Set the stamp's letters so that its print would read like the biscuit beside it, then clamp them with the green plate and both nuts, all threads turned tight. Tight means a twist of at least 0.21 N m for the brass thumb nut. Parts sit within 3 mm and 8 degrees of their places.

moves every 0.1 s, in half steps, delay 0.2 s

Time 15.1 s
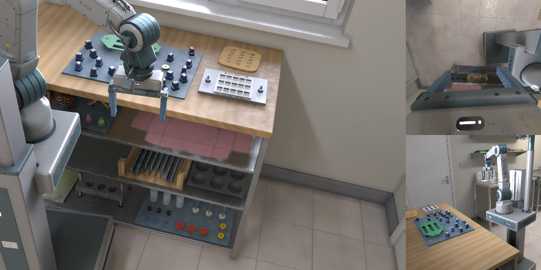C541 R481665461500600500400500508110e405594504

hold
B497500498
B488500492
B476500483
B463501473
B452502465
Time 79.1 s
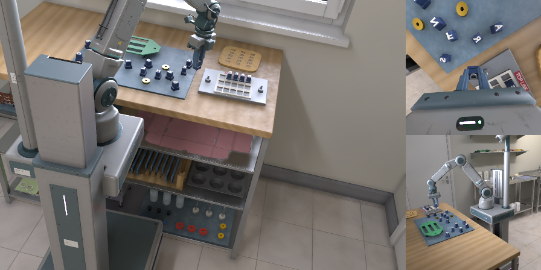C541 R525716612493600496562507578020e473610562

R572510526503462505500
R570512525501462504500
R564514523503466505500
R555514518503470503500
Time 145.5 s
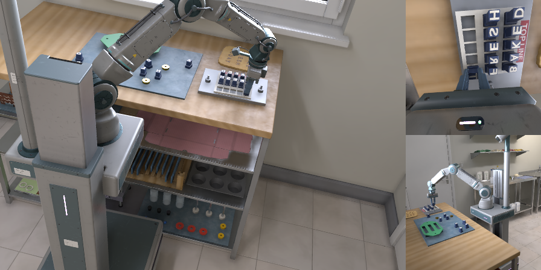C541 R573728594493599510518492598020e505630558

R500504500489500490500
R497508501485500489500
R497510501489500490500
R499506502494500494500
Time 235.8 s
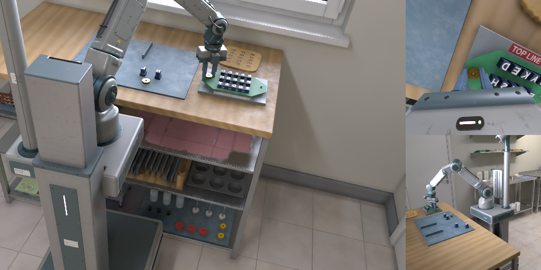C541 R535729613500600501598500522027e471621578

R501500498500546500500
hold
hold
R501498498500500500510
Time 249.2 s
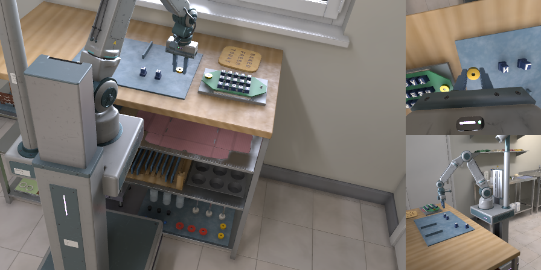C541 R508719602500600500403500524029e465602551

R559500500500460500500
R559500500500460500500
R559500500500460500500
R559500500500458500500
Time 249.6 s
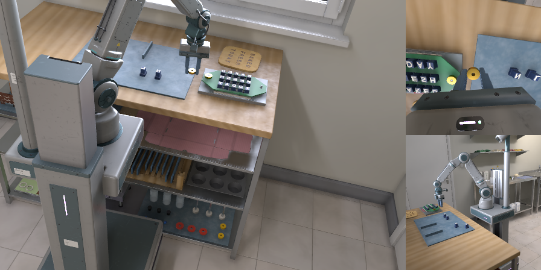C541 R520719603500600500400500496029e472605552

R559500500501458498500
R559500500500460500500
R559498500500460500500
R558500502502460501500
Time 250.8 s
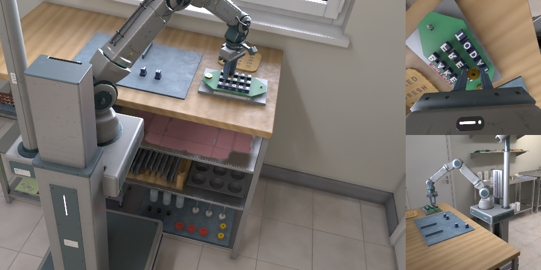C541 R554719603500600500435500424029e496618552

R559502500501460498500
R557504500500460500500
R557506500500460500500
R559506500500460500500
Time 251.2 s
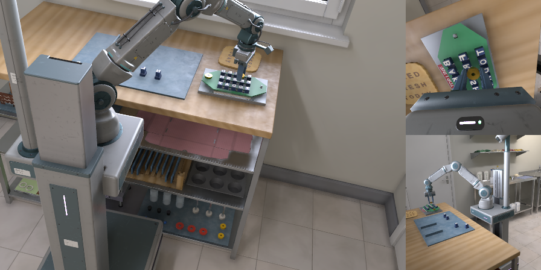C541 R566720603500600500459500409029e504625551

R558506502500460500500
R557510500500460500500
R552510500503464499500
R544510500503468499500
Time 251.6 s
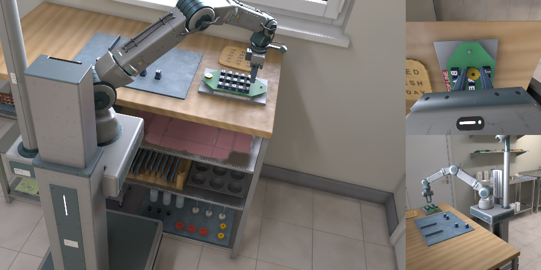C541 R579721603500600500490500400029e512634551

R534506500500476500500
R523506501500484500500
R512502502500492500500
R504500499
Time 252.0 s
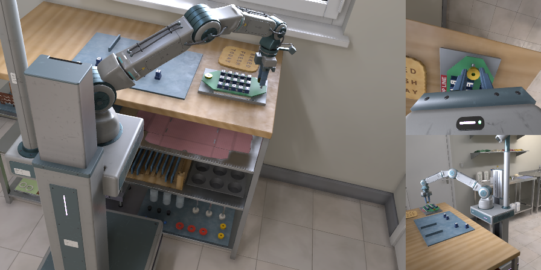C541 R588723603500600500511500401029e518643552

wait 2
R500502500
R500506500
R500512500
R498514499498498499500
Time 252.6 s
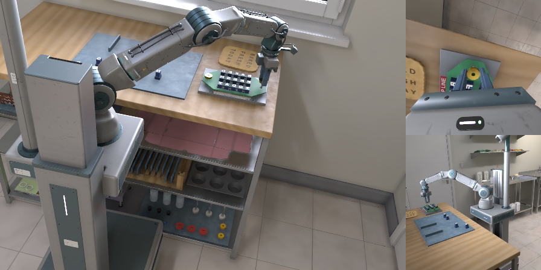C541 R589723603500600500513500401029e519645552

R498512499
R499510502
R500508500
R500508500
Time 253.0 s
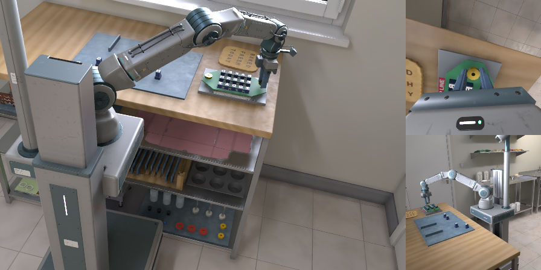C541 R589726603500600500514500401029e519646553

hold
hold
hold
R500502500
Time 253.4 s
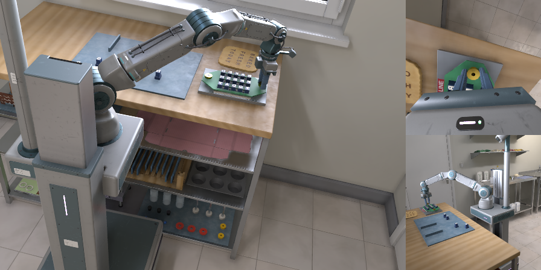C541 R589727603500600500514500401029e520647553

R500504500
R500506500
R499506502
hold
R499504502500508500500
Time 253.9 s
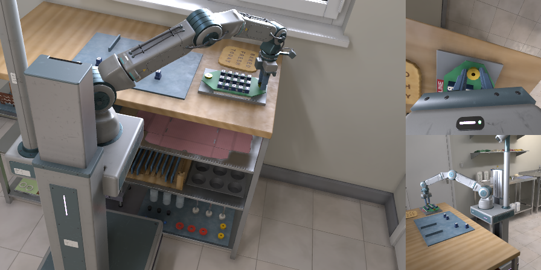C541 R589728603500600500514500401029e520647553

R500504500500544500500
R500504500500584500500
R500504500500608500500
R500504500500612500500
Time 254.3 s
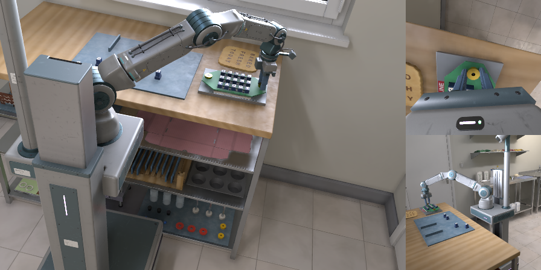C541 R589728603500600500503500400029e520647553

R500504500500612500500
R500504500500614500500
R500504500500614500500
R500502500498614499500
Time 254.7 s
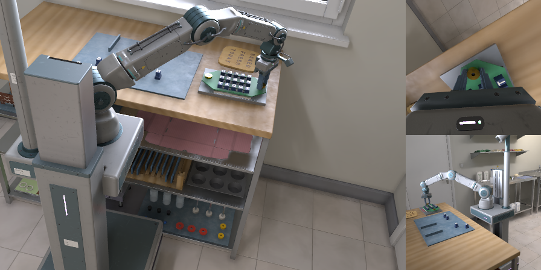C541 R589728603500600500434500425029e518646556

R500502500498614499500
R500502500498614499500
R500502500500612500500
R500502500500612500500
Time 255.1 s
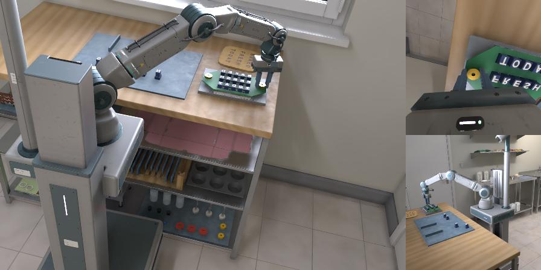C541 R589728603500600500401500485029e515646560

R500502500498612499500
R500502500498612499500
R500502500498612499500
R500502500499612497500
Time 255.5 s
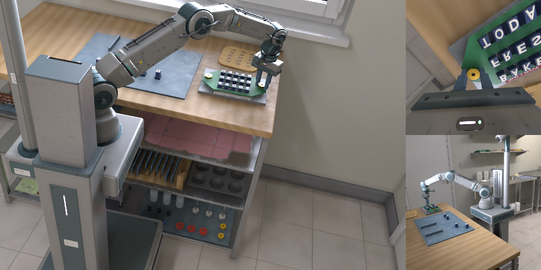C541 R589728603500600501420499560029e513646564

R500502500498612499500
R500502500500612500500
R500502500500612500500
R500502500498612499500
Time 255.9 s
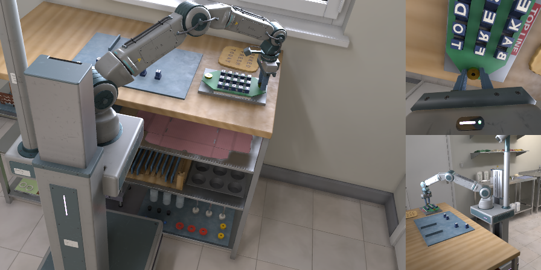C541 R589728603500600500495500600029e511647567

R500502500500612500500
R500502500500612500500
R501502498500612500500
R501502498498612499500
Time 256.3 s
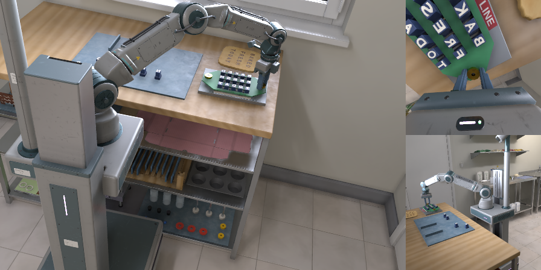C541 R589728603500600500567500574029e509648571

R501502498498612499500
R500500500500612500500
R500500500500612500500
R500500500500606500500
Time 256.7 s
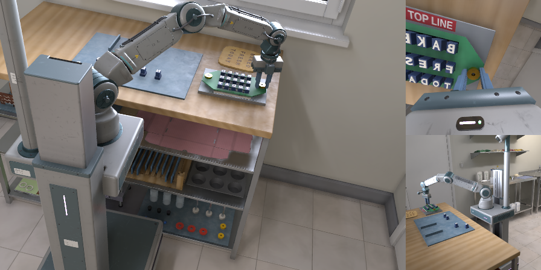C541 R589728603500600500600500505029e508650574

R500500500500568500500
R501500498500528500500
hold
hold
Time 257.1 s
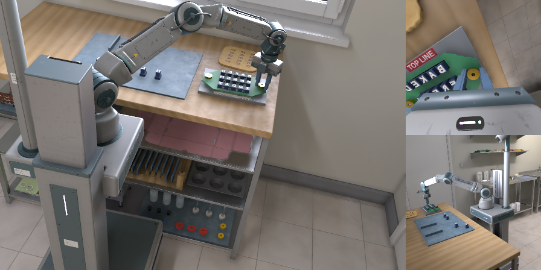C541 R589728603500600500583500444029e506652577

R501500498500500500510
R501500498500500500508
R500500500
hold
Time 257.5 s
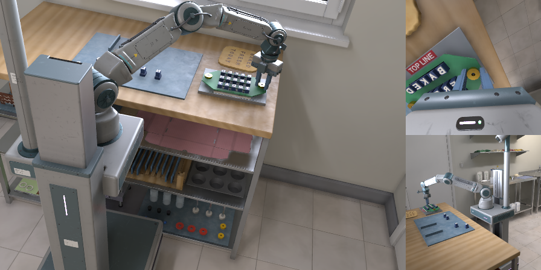C541 R589729603500600500580500439039e506652577

R499500502500492500500
R500500500500456500500
R500500500500416500500
R500500500500394500500
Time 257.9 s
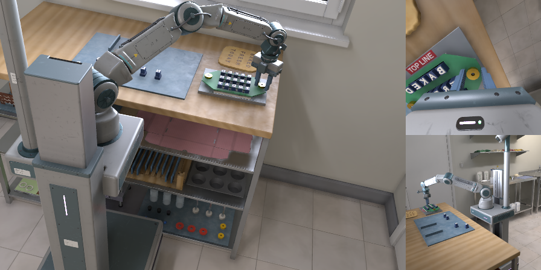C541 R589729603500600500581500441037e506652577

R500500500500390500500
R499500502500388500500
R500498500500388500500
R500498500500388500500
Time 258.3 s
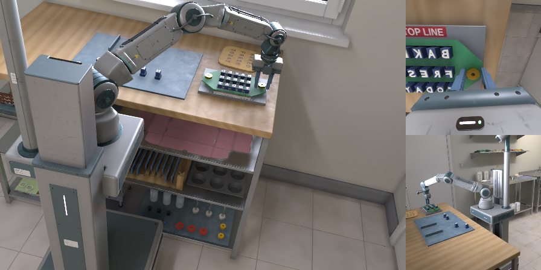C541 R589729603500600500600500493037e508650574

R500500500500388500500
R500500500500388500500
R500500500500388500500
R500498500500388500500
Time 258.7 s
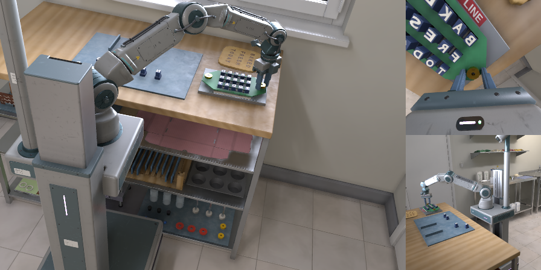C541 R589729603501600500569499573037e509648571

R498500499499388502500
R498500499499388502500
R500500500500388500500
R499500502500388500500
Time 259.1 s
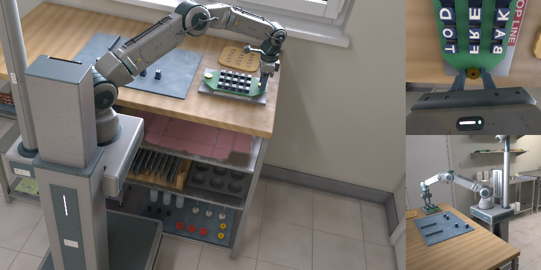C541 R589728603501600500507500600037e511646567

R500500500500388500500
R500500500500388500500
R500498500500388500500
R497500501500388500500
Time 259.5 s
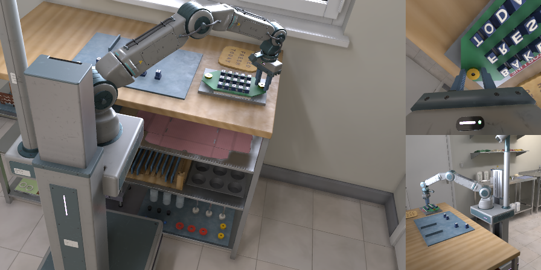C541 R589729603500600500427500569037e514646563

R500500500500388500500
R500500500500388500500
R500498500500388500500
R500500500500388500500
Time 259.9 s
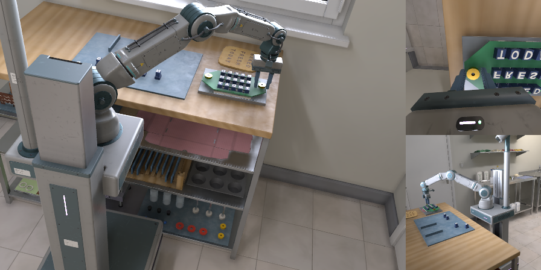C541 R589729603500600500400500507037e516646559

R500500500500390500500
R500500500500390500500
R498500499500388500500
R498500499500388500500
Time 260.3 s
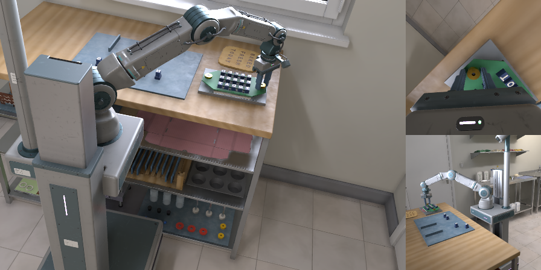C541 R589728603500600500431500427037e518646556

R500500500500394500500
R500500500500432500500
R500500500500472500500
hold
